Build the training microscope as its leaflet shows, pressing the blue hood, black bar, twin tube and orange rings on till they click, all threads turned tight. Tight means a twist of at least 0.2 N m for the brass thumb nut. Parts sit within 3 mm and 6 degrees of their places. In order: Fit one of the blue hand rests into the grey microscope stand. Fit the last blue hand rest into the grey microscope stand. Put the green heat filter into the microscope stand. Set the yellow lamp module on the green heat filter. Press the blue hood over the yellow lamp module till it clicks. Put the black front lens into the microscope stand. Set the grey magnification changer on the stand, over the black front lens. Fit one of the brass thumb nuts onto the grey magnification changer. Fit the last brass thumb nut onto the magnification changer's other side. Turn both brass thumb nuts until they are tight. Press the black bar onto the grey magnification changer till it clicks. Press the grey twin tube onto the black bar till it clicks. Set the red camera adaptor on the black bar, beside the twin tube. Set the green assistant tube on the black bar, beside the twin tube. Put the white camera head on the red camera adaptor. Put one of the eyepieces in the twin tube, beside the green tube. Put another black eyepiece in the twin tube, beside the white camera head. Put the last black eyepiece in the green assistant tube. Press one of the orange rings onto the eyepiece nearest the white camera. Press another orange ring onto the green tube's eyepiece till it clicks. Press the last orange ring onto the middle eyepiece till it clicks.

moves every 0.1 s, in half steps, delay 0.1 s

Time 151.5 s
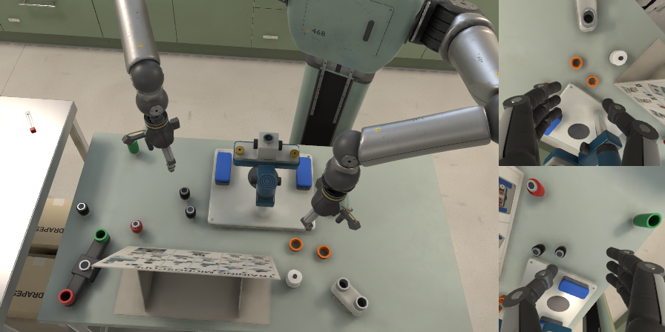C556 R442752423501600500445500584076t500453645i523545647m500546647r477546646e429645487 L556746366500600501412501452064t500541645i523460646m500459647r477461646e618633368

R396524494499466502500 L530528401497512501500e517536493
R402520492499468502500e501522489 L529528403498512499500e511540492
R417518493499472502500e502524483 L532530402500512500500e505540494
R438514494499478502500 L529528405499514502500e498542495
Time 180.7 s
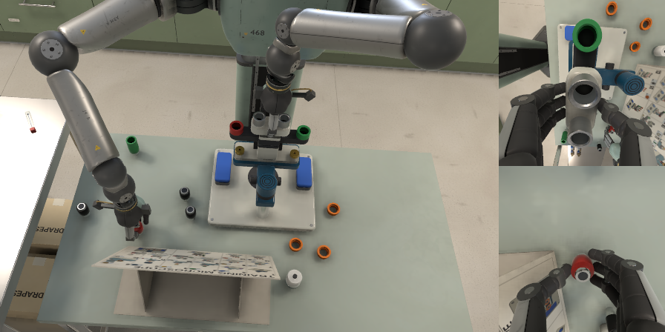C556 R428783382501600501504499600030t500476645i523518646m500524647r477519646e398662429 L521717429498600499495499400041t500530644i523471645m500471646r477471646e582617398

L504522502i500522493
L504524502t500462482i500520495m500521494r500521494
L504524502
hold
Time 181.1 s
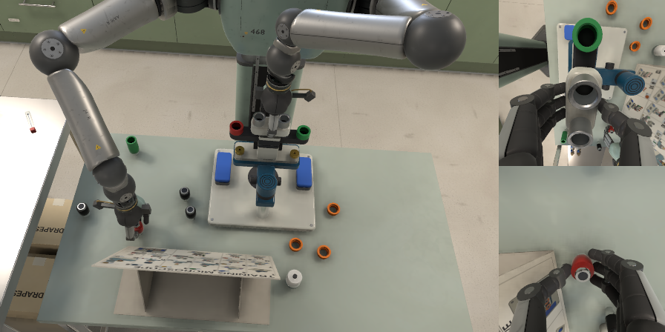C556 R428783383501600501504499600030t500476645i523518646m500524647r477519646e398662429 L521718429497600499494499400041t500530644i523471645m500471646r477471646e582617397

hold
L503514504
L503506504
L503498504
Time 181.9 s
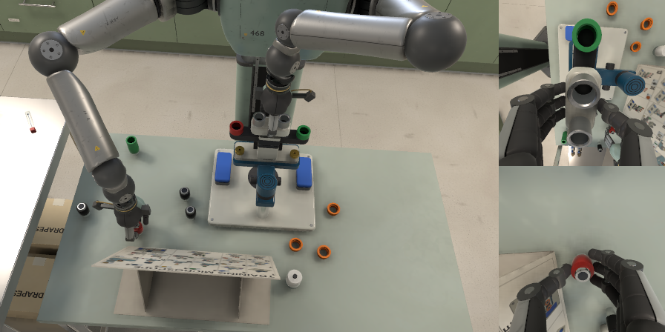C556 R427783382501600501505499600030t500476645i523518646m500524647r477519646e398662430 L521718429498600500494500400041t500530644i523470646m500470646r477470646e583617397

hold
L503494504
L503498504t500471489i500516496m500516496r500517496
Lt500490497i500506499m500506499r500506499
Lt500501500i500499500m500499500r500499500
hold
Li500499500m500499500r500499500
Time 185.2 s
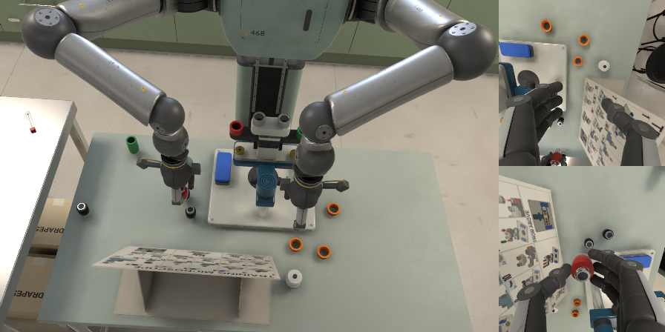C556 R463742389501600501505499600030t500476645i523518646m500524647r477519646e404642423 L536726363499600501495501400060t500540645i523463647m500462646r477462646e597624396

L517578437
L515580443
L512588452
L510594461
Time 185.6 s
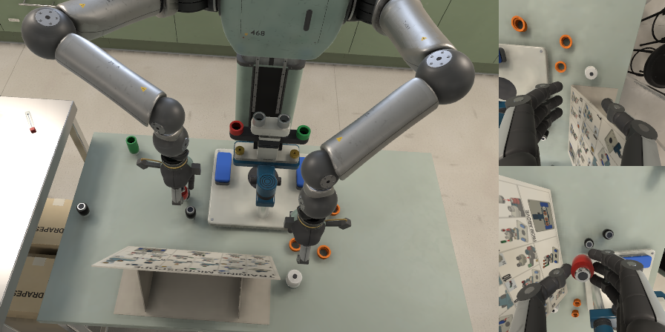C556 R463742389501600501505499600030t500476645i523518646m500524647r477519646e404642423 L539744350499600500495500400060t500540645i523463647m500462646r477462646e591636392

L508598470498500499500i500499500
L506598478
L503586490e479582497
R501498503 L503574499e488576501
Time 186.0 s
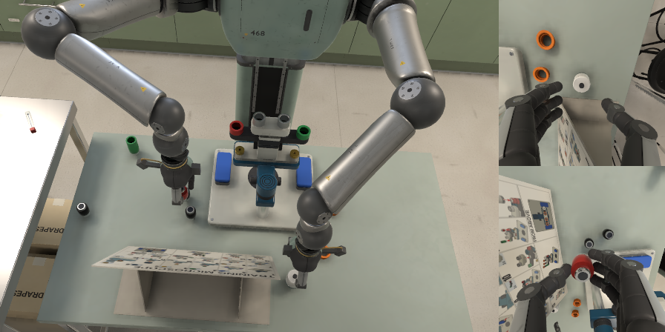C556 R463742389501600501505499600030t500476645i523518646m500524647r477519646e404642423 L540765344500600500495500400060t500540645i523462647m500462646r477462646e585653390

L503542504
L501514503
hold
hold
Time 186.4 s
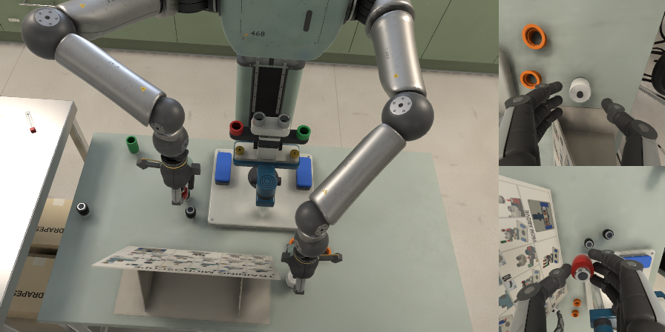C556 R463742390501600501505499600030t500476645i523518646m500524647r477519646e404642423 L540771344500600500495500400060t500540645i523462647m500462646r477462646e584658390

hold
L502498501500498500500
hold
L503498504500500500500
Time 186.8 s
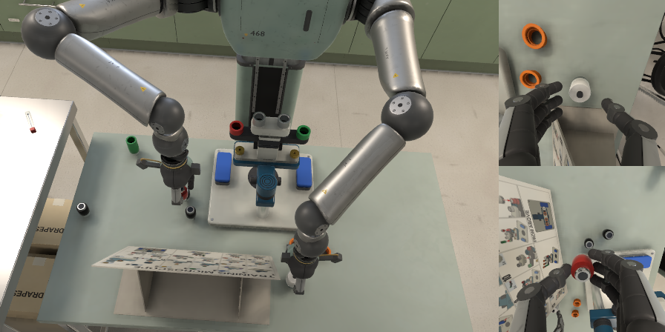C556 R463742389501600501505499600030t500476645i523518646m500524647r477519646e404642423 L540771344500600500496500400060t500540645i523462647m500462646r477462646e584659390

L503502504
L503516504
L503530504501498503500
R502498501 L503536504
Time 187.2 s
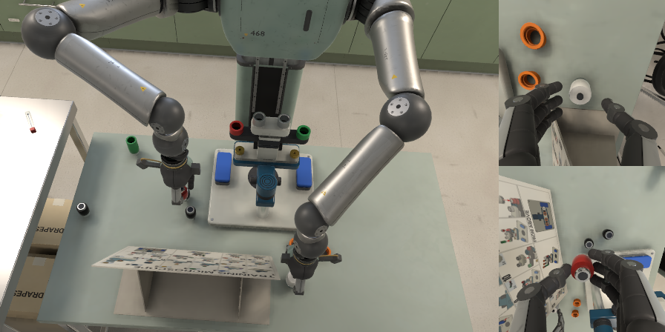C556 R463742390501600501505499600030t500476645i523518646m500524647r477519646e404642423 L540775344499600500496500400060t500540645i523462647m500462646r477462646e583661390

L501534503
L500528504
L501518503
hold
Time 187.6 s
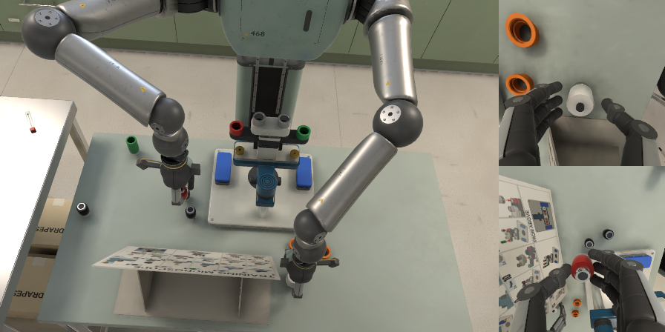C556 R463742389501600501505499600030t500476645i523518646m500524647r477519646e404642423 L540782344499600501497501400060t500540645i523462647m500462646r477462646e581666391

L502500501
Lt500498500i500502500m500502500r500501500
Lt500495500i500505500m500505500r500505500
Lt500491500i500509500m500508500r500508500
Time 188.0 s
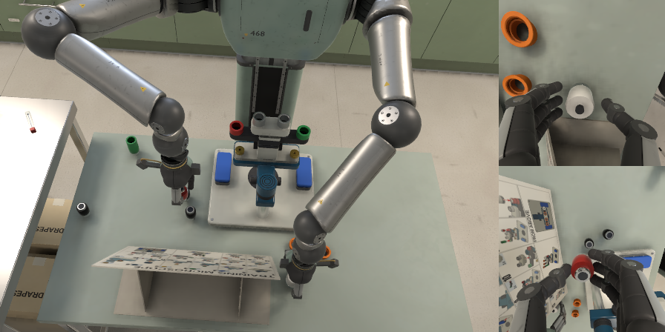C556 R463742389501600501505499600030t500476645i523518646m500524647r477519646e404642423 L540782344499600500497500400057t500538645i523464647m500464646r477464646e581666391

Lt500489500i500511500m500510500r500511500
Lt500488500i500511500m500511500r500512500
Lt500494500i500503500m500504500r500504500
Lt500495499i500502500m500502500r500501500
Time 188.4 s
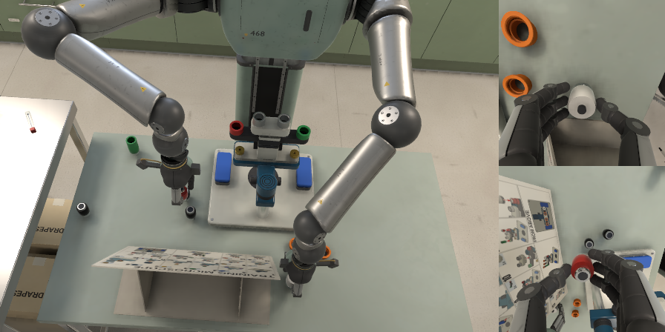C556 R463742389501600501505499600030t500476645i523518646m500524647r477519646e404642423 L540782344499600500497500400038t500529645i523475647m500473647r477475646e581666391

Lt500489496i500504498m500506498r500502499
Lt500483494i500508497m500510497r500506498
Lt500485495i500507498r500506498
Lt500486496i500506499m500515497r500506499
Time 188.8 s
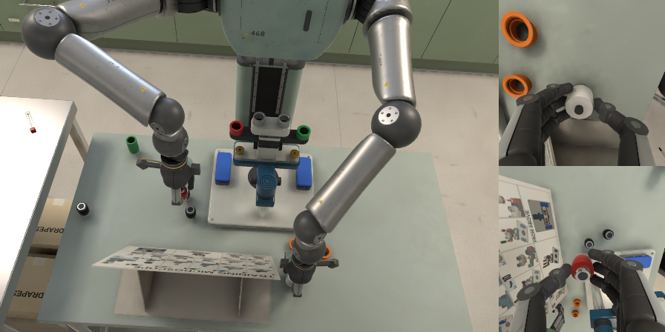C556 R463742389501600501505499600030t500476645i523518646m500524647r477519646e404642423 L540782344499600500497500400036t500523643i523480645m500470647r477479645e581666391

Lm500518496
Li500505500m500519496r500504500
Lt500487496i500504499
hold
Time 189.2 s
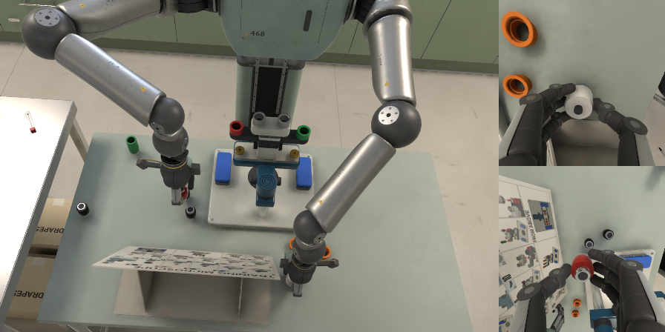C556 R463742389501600501505499600030t500476645i523518646m500524647r477519646e404642423 L540782344499600501497501400035t500524644i523482645m500471647r477482645e581666391

L503496504
L505482503
L511466501
L533456501
L562454501
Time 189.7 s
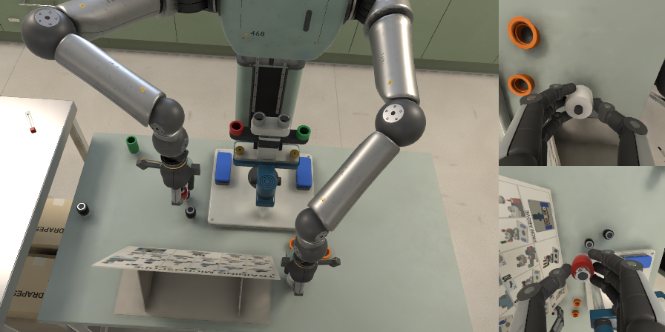C556 R463742389501600501505499600030t500476645i523518646m500524647r477519646e404642423 L542777344499600500497500400035t500524644i523482645m500471647r477482645e586662391

L582458500
L589462501
L592462498
L592464498
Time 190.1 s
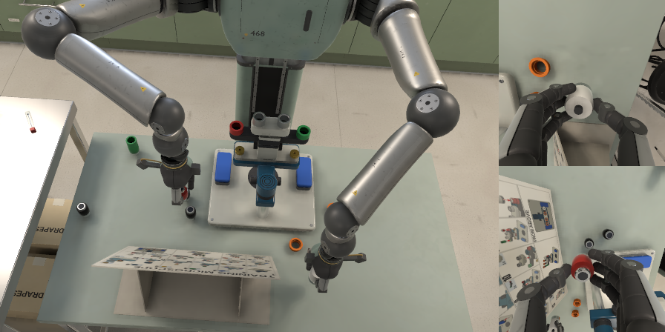C556 R463742389501600501505499600030t500476645i523518646m500524647r477519646e404642423 L560768343499600500497500400035t500524644i523482645m500471647r477482645e603654392

L594464499e566486519
L593464501e566494523
L593468501
L591470500
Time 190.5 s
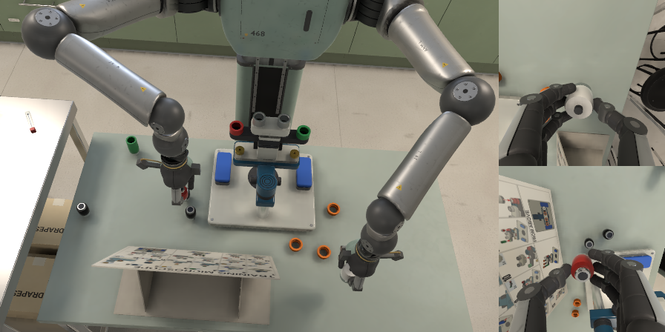C556 R463742389501600501505499600030t500476645i523518646m500524647r477519646e404642423 L580761342498600500497500400035t500524644i523482645m500471647r477482645e618650397

L573474500
L553480501
L529488501501500498500
Lm500519495
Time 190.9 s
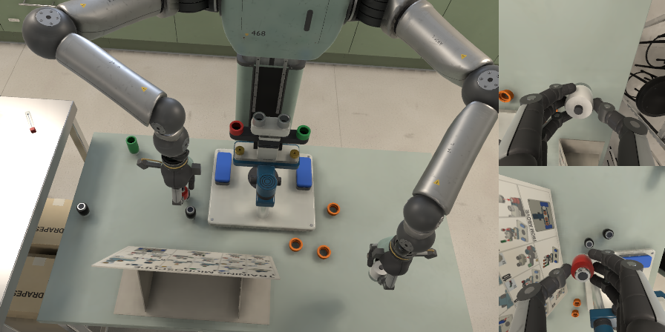C556 R463742389501600501505499600030t500476645i523518646m500524647r477519646e404642423 L595756342498600500497500400035t500524644i523482645m500471647r477482645e625648401

hold
hold
L501498503
hold
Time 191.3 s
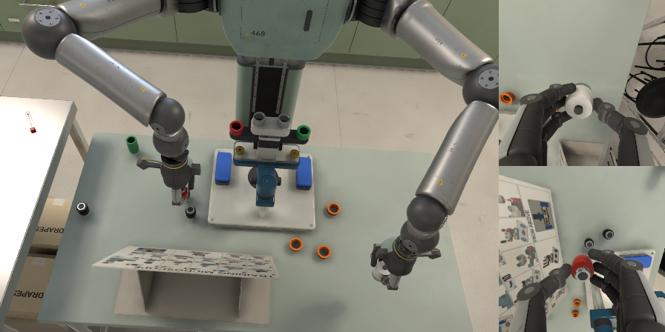C556 R463742389501600501505499600030t500476645i523518646m500524647r477519646e404642423 L595756342499600500497500400035t500524644i523482645m500471647r477482645e625648400

hold
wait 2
L498498504 B496498500
B485494500
B471488501
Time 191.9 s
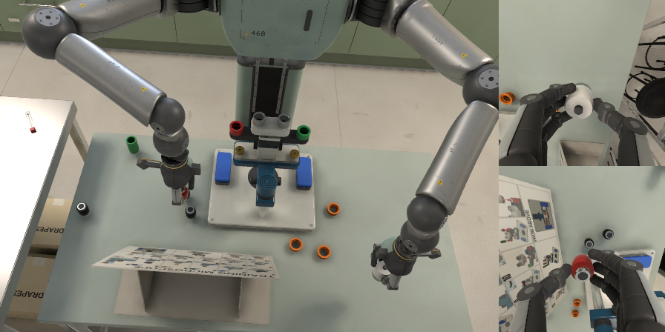C556 R463742390501600501505499600030t500476645i523518646m500524647r477519646e403642425 L595757342499600501497501400035t500524644i523482645m500471647r477482645e624648403

B459482502
B454479502
B453480502
Lt500487497r500503499 B461483501
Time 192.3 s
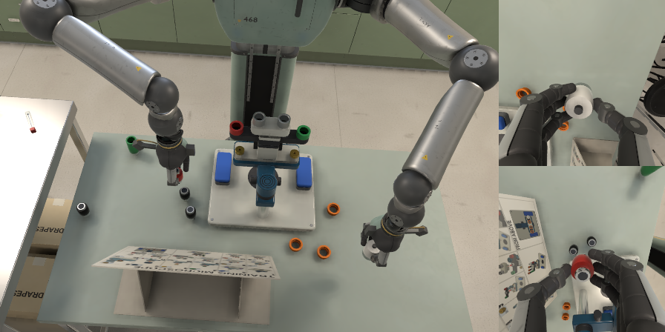C556 R456741410501600501505499600030t500476645i523518646m500524647r477519646e396642445 L588756363499600500497500400035t500524644i523482645m500471647r477482645e617647424

B473488501
B487495501
hold
hold
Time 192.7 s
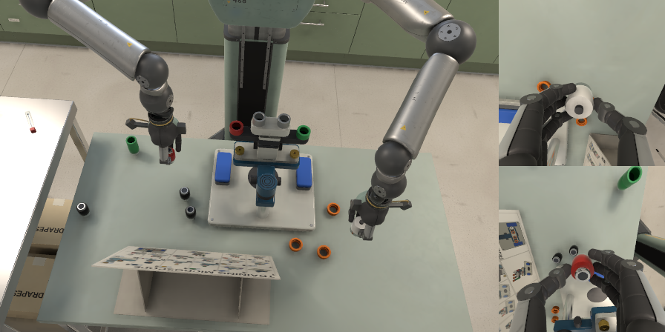C556 R452742419501600501504499600030t500476645i523518646m500524647r477519646e394642451 L584756373499600500497500400035t500524645i523483645m500471647r477482645e613648431

hold
hold
L498490508
hold
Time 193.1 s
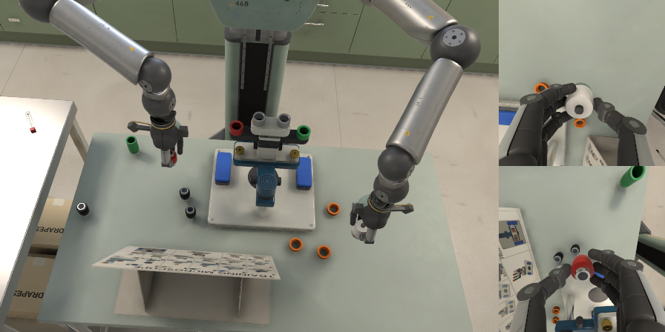C556 R453742418501600501504499600030t500476645i523518646m500524647r477519646e393642451 L585756372499600500497500400035t500524645i523483645m500471647r477483645e614648431

hold
hold
hold
R508472506e505480498
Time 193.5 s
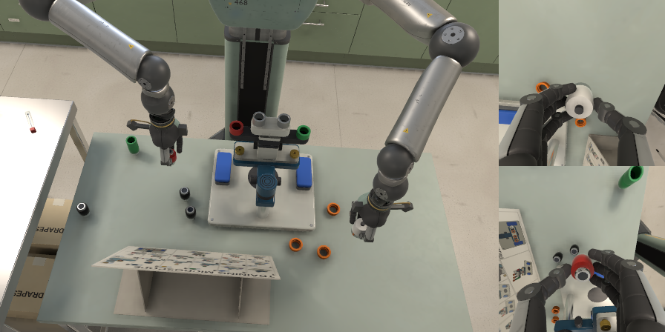C556 R453742419501600501504499600030t500476645i523518646m500524647r477519646e393642452 L585756372499600500497500400035t500524645i523483645m500471647r477483645e614648431

R518442509e515454496
R539426512e527438491
R558424517e541430484
R570428521e550436480
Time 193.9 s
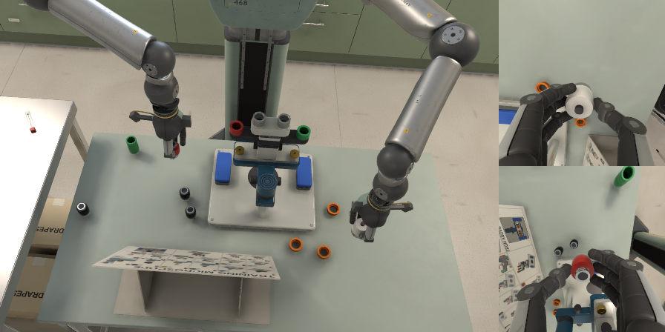C556 R459730420501600501504499600030t500476645i523518646m500524647r477519646e398629450 L585756372499600500497500400035t500524645i523483645m500471647r477483645e614648431

R576432522e555446478
R580438523503500499500e563440480
R584442523e567442481
R588448525e568456480
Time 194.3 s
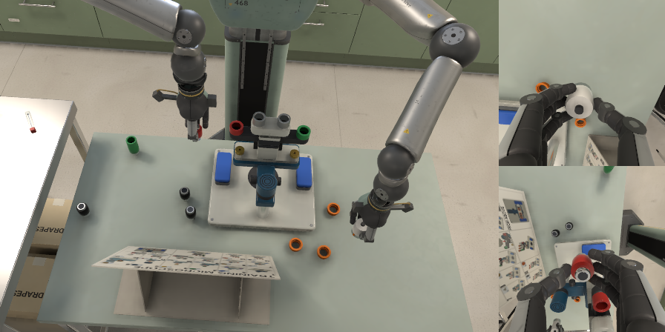C556 R476715424501600502504498600030t500476645i523518646m500524647r477519646e412616446 L585756372499600500497500400035t500524645i523483645m500471647r477483645e614648431

R587456527e568470480
R580466523e565478481
R566482519501500498500e555488482
R540504513
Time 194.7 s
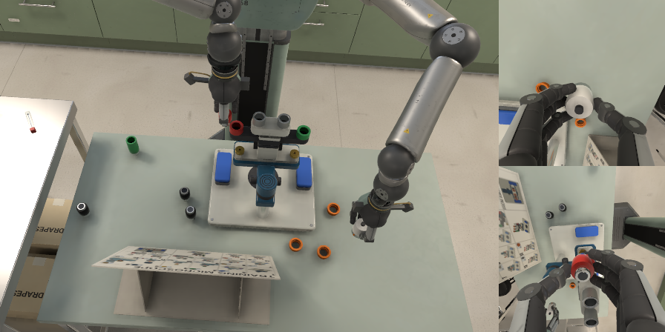C556 R494707429501600502504498600030t500476645i523518646m500524647r477519646e426610442 L585756372499600500497500400035t500524645i523483645m500471647r477483645e614648431

R514522507
R501520503
R497510501
hold
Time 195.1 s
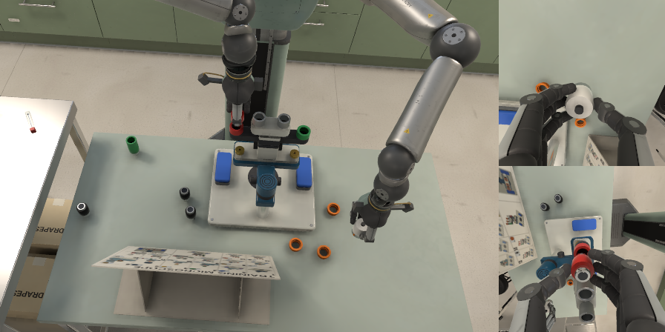C556 R498711430501600502504498600030t500476645i523518646m500524647r477519646e429612440 L585756372499600500497500400035t500524645i523483645m500471647r477483645e614648431

hold
hold
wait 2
R496498503
R496498505
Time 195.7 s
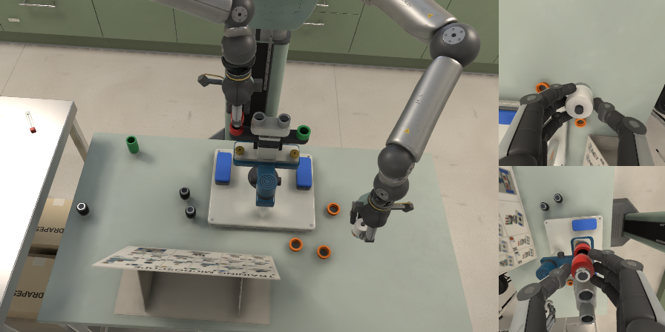C556 R498711430501600502504498600030t500476645i523518646m500524647r477519646e428612440 L585756372499600500497500400035t500524645i523483645m500471647r477483645e614648431

hold
hold
hold
R498504504503500499500
R497508505
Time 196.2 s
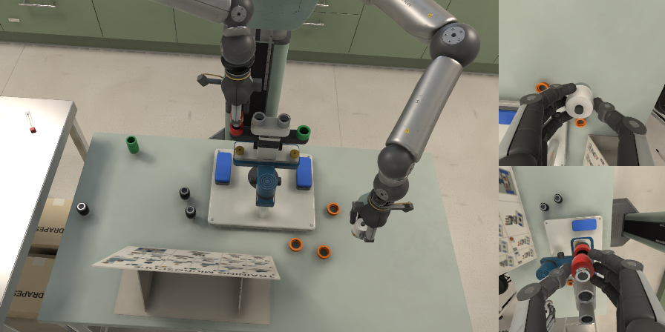C556 R498711430502600502504498600030t500476645i523518646m500524647r477519646e428613439 L585756372499600500497500400035t500524645i523483645m500471647r477483645e614648431

R498510504 Li500502500m500519494r500503498
R498508504
R498508504
R498508504
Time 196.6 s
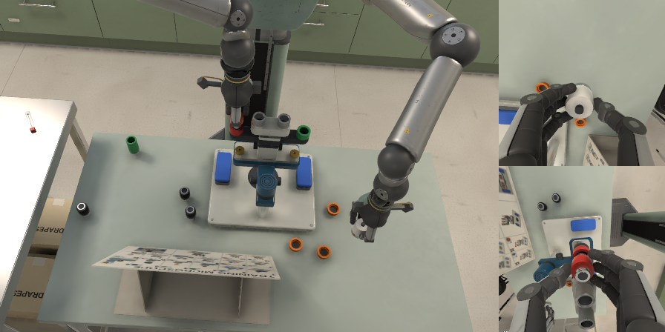C556 R498713430502600503504497600030t500476645i523518646m500524647r477519646e428614439 L585756372499600500497500400035t500524645i523483645m500471647r477483644e614648431

R499508502
R499506502
R499504502
R498502504
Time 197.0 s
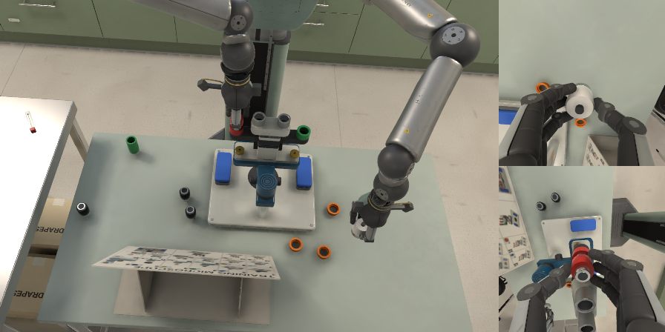C556 R498715430502600504504496600030t500476645i523518646m500524647r477519646e429615438 L585756372499600500497500400035t500525645i523483645m500472647r477483644e614648431

hold
hold
hold
R497508501
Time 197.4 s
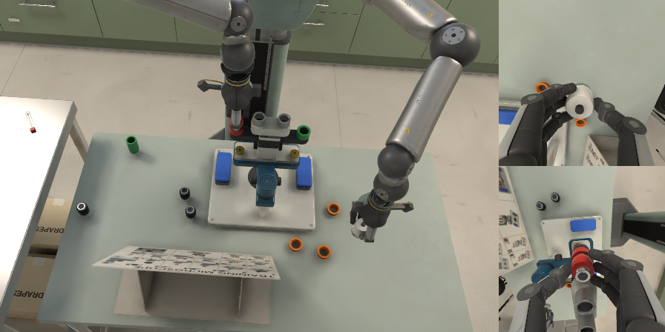C556 R498715431502600503504497600030t500476645i523518646m500524647r477519646e429615438 L585756372499600500497500400035t500525645i523483645m500472647r477483644e614648431

R497518501t500503500m500495499
R499514502t500501500m500498500
R499504502t500499500m500501500
Ri500501500r500501500
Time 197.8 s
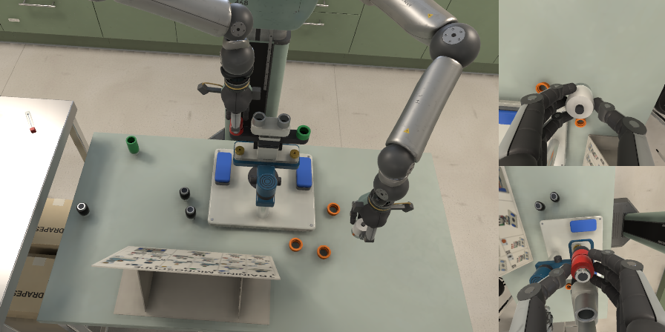C556 R498718430502600503504496600032t500475645i523518646m500525647r477519646e429617437 L585756372499600500497500400035t500525645i523483645m500472647r477483644e614648431

Rt500499500i500502500m500501500r500502500
Rt500498500
Rt500497500i500504500m500503500r500504500
Rt500493499i500509500m500506499r500509500 Lm500519494r500501500
Rt500492500i500511501m500507500r500510501
Rt500494500m500504500
